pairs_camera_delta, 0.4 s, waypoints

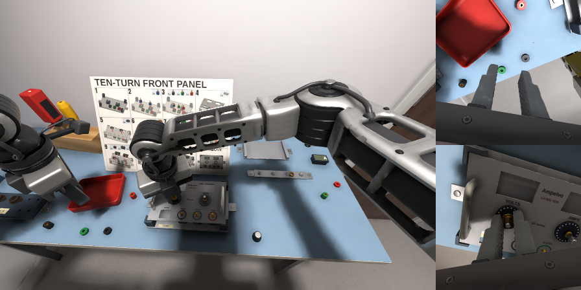R -119 139 447, 0 70 72, 90 -31 31, 15. L -311 109 369, 0 70 72, 76 47 -46, 28. Base. Head 0 46. Camera 472, 0 -70 -72

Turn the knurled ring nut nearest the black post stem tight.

R: position x=+0 y=+0 z=+0 rotation rx=+0.0 ry=+11.8 rz=+12.1 grip=-8 | L: position x=+0 y=+0 z=+0 rotation rx=+0.0 ry=+0.0 rz=+0.0 | base forward=+0 left=+0 turn_left=+0.0
